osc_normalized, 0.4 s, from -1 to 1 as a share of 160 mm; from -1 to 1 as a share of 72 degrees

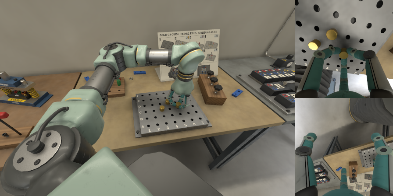R 417 -174 284, 0 0 -100, 0 100 0, 142, tips 0 -82 147, 71 41 147, -71 41 147. L 485 203 55, 0 -1 -100, 99 10 0, 18, tips 0 17 146, 15 -9 146, -15 -9 145. Base. Head 41 43. Camera 88 55 469, 55 48 -68, 66 -75 0

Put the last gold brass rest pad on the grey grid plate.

[0.000, 0.000, 0.000, 0.000, 0.000, 0.000, -1.00, 0.000, 0.000, 0.000, 0.000, 0.000, 0.000, 0.000, 0.000, 0.000, -0.001, 0.000, -0.066, 0.000, 0.000, 0.000, 0.95, 0.000, 0.000, 0.000, 0.000, 0.000, 0.000, 0.000, 0.000, 0.000, 0.000, 0.000, 0.000, 0.000, 0.000]
